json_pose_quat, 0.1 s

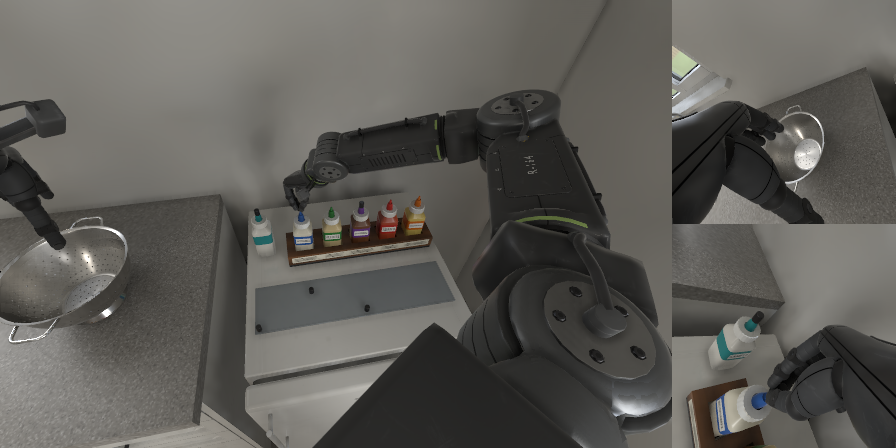R 563 -336 191, 0 1 -100, 99 15 0, 3, tips 13 31 104, 19 43 105, 5 49 105, -8 35 47, -18 35 43. L 510 31 448, 0 0 -100, -100 0 0, 81, tips 13 10 103, 18 -89 104, 3 -90 105, -11 -90 102, -24 -88 86. Base. Head -42 47. Camera 114 -55 690, 51 -45 -73, -67 -75 0
{"right": {"position": [0.563, -0.336, 0.191], "rotation": [0.003, -0.653, -0.758, -0.002], "gripper": 0.003, "thumb": [0.013, 0.031, 0.104], "index": [0.019, 0.043, 0.105], "middle": [0.005, 0.049, 0.105], "ring": [-0.008, 0.035, 0.047], "little": [-0.018, 0.035, 0.043]}, "left": {"position": [0.510, 0.031, 0.448], "rotation": [0.000, 0.707, -0.707, -0.001], "gripper": 0.081, "thumb": [0.013, 0.010, 0.103], "index": [0.018, -0.089, 0.104], "middle": [0.003, -0.090, 0.105], "ring": [-0.011, -0.090, 0.102], "little": [-0.024, -0.088, 0.086]}, "base": [0.000, 0.000, 0.000], "head": [-0.728, 0.819]}

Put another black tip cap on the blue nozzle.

{"right": {"position": [0.567, -0.343, 0.192], "rotation": [0.001, -0.653, -0.757, -0.001], "gripper": 0.000, "thumb": [0.013, 0.041, 0.101], "index": [0.019, 0.041, 0.104], "middle": [0.005, 0.042, 0.102], "ring": [-0.008, 0.035, 0.048], "little": [-0.018, 0.034, 0.044]}, "left": {"rotation": [0.001, 0.708, -0.707, -0.002]}, "head": [-0.726, 0.818]}
